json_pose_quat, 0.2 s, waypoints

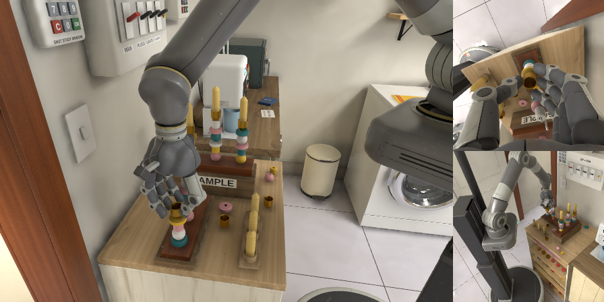R 400 474 146, 0 0 -100, 95 31 0, 23, tips 0 -22 175, 30 17 176, 0 25 179, -30 18 177. Base. Camera -44 728 564, 65 -59 -48, -66 -75 2
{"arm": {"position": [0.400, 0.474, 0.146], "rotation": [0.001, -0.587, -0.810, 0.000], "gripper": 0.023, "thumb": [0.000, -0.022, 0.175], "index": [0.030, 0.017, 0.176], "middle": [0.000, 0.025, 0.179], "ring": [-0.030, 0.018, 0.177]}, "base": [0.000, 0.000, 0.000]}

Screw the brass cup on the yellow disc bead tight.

{"arm": {"position": [0.400, 0.474, 0.145], "rotation": [0.001, -0.591, -0.806, 0.000], "gripper": 0.009, "thumb": [0.000, -0.016, 0.173], "index": [0.030, 0.017, 0.177], "middle": [0.000, 0.016, 0.176]}}
